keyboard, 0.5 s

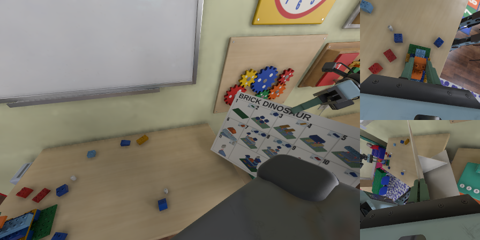R 400 244 340, -72 68 10, 56 49 67, 3. L -540 441 67, 48 85 22, 42 -1 -91, 30. Base. Camera 564, 0 65 76, 100 0 0

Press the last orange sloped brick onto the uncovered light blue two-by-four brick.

R> x3 L> f22 x30
